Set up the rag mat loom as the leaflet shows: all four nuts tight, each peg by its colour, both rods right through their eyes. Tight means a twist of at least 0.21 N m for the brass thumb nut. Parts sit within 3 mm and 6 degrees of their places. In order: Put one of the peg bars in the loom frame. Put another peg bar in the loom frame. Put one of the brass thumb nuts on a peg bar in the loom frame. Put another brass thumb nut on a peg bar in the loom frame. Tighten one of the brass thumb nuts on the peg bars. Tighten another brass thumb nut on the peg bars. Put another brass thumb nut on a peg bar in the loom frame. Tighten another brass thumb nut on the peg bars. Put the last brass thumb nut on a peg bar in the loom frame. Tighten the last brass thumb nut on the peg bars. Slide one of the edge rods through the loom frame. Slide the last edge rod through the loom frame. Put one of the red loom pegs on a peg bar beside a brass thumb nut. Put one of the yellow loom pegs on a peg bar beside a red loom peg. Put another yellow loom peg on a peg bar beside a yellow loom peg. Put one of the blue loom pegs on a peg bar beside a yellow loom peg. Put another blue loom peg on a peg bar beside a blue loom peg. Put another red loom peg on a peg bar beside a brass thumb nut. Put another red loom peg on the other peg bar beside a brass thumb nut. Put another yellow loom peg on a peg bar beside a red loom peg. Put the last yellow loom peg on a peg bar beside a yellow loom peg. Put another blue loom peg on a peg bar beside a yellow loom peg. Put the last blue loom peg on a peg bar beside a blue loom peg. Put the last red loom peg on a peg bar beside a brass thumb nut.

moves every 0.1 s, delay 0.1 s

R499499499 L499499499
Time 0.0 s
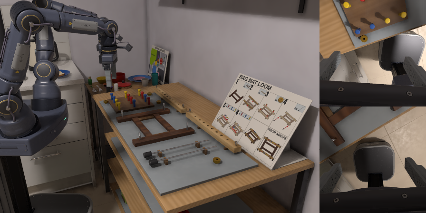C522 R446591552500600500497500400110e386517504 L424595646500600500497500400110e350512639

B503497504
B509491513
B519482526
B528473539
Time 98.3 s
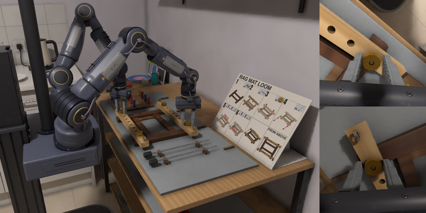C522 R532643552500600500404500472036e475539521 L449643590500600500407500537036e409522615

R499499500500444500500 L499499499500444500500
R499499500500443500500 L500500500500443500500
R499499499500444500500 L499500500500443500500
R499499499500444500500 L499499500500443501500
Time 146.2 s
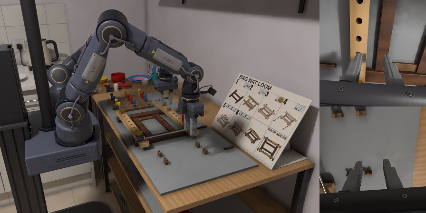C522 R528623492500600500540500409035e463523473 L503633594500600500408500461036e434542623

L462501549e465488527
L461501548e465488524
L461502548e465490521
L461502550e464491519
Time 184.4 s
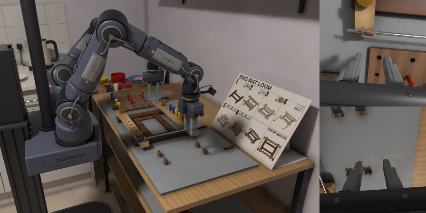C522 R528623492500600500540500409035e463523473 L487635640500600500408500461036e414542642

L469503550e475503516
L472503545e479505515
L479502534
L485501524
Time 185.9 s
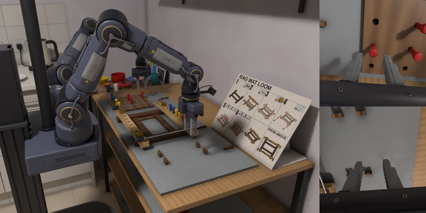C522 R528623492500600500540500409035e463523473 L472636665500600500408500461036e403543649

L499501499
L499508499
L498515499
L498517499
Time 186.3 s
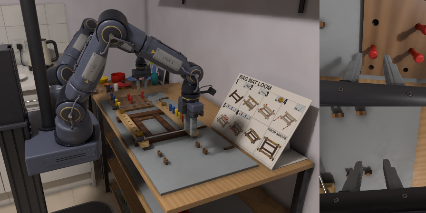C522 R528623492500600500540500409035e463523473 L472640665500600500408500461036e404544650

L499515499500500500477
L499510499
L499505500
L499502500
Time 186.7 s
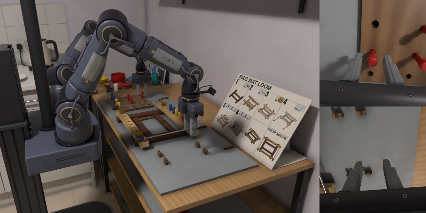C522 R528623492500600500540500409035e463523473 L472645665500600500408500461034e406547651

hold
hold
hold
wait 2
L499487499
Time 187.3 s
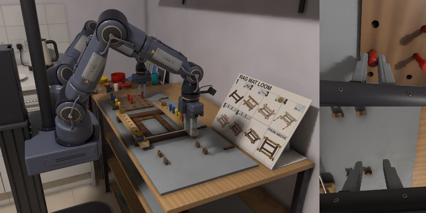C522 R528623492500600500540500409035e463523473 L472645665500600500408500461017e406547651

L500473498
L504460493
L509456484
L519465468
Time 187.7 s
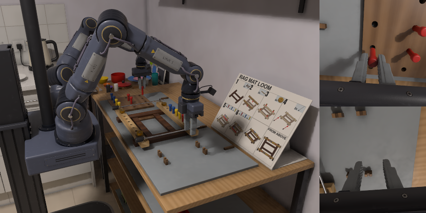C522 R528623492500600500540500409035e463523473 L474630662500600500408500461017e403540646

L528482454
L532494448e526502488
L532498447e529505488
L532499446e531506485
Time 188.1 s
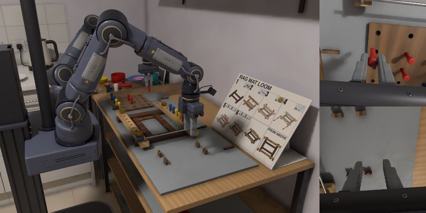C522 R528623492500600500540500409035e463523473 L487626640500600500408500461017e414539640

L532499446e533507482
L533499445e535509479
L532499447e535510477
L530501451
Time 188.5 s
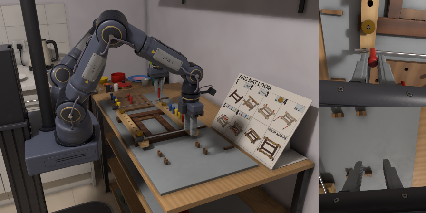C522 R528623492500600500540500409035e463523473 L501626617499600500408499461017e428542631

L527503455
L518507468
L509509483
L503507493
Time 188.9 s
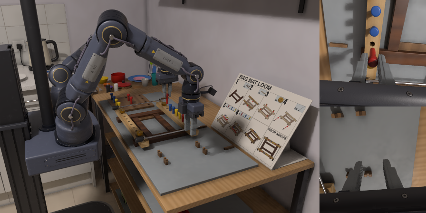C522 R528623492500600500540500409035e463523473 L510629603499600500408499461017e438547623

hold
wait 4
L499499501
hold
L498499501
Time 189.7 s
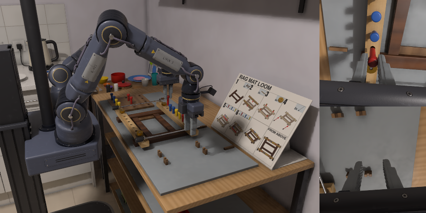C522 R528623492500600500540500409035e463523473 L510629602500600500408500461017e438547623

hold
hold
L498504502
L497509503
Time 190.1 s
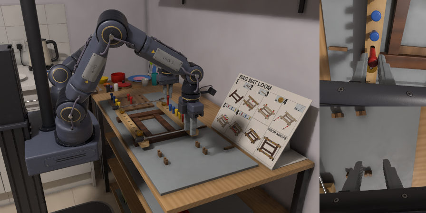C522 R528623492500600500540500409035e463523473 L510630603500600500408500461017e438547624

L497512503
L498511501
L499511500
L499510500
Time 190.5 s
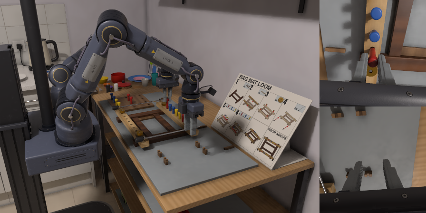C522 R528623492500600500540500409035e463523473 L509635603500600500408500461017e439549624

L499511500
L499510500
L499506500
hold
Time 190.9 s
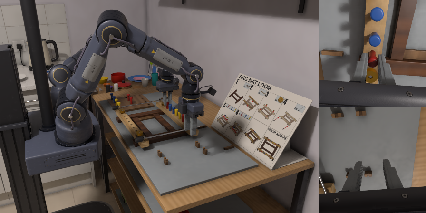C522 R528623492500600500540500409035e463523473 L509639603500600500408500461017e440550625

hold
L499500501500500500519
hold
hold
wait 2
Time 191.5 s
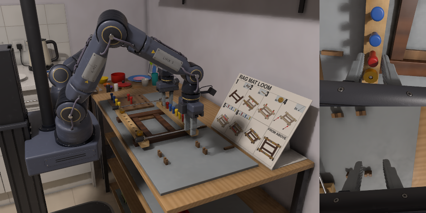C522 R528623492500600500540500409035e463523473 L509639604500600500408499461036e440551625

hold
L498493500
L497482500
L488479508
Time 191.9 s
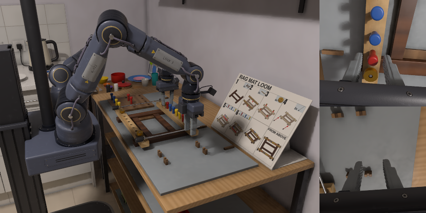C522 R528623492500600500540500409035e463523473 L509636604500600500408500461036e439549624

L473485520
L460494530e466483524
L452500535
L450504537
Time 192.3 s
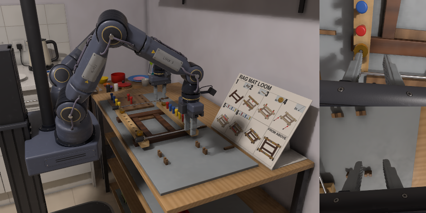C522 R528623492500600500540500409035e463523473 L494633615500600500408500461036e425541633

L451504536
L450504537
L450504536
L453504534
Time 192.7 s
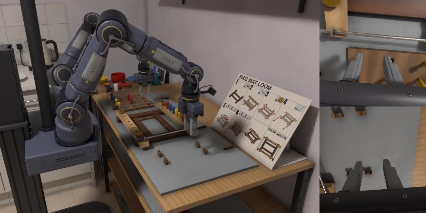C522 R528623492500600500540500409035e463523473 L473635631500600500408500461036e407534639

L456504533
L464503526
L474502519
L485500510
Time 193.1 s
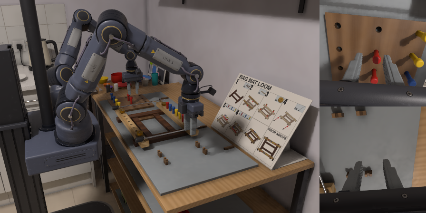C522 R528623492500600500540500409035e463523473 L458636642500600500408500461036e395531641

L493500504
hold
hold
hold
hold
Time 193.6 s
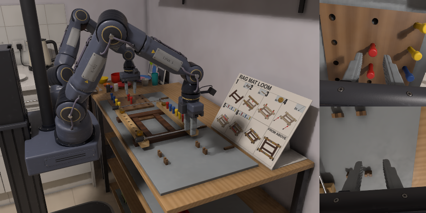C522 R528623492500600500540500409035e463523473 L457636644500600500408500461036e394531641

hold
L500499499
hold
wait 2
L499508499
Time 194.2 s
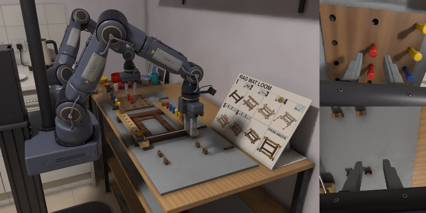C522 R528623492500600500540500409035e463523473 L457636643500600500408500461036e394531641

L499516499
L499518499
L499516500500500500477
L499510500e503507506
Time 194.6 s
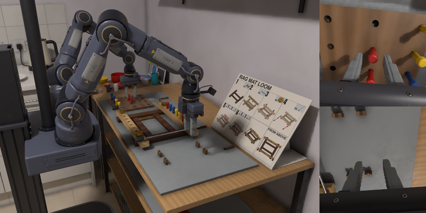C522 R528623492500600500540500409035e463523473 L457643643499600500408499461036e397534643

L499506499
hold
hold
hold
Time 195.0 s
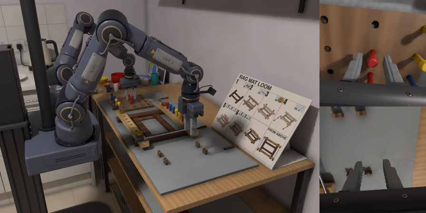C522 R528623492500600500540500409035e463523473 L457645643499600500408499461036e398535644

hold
hold
hold
hold
L499488500
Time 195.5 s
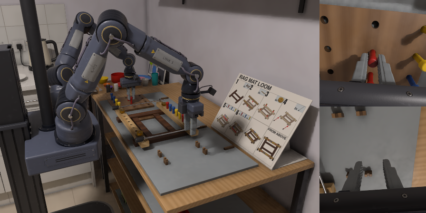C522 R528623492500600500540500409035e463523473 L457645643499600500408499461017e398535644

L500475499
L500462495
L501457486
L504465468
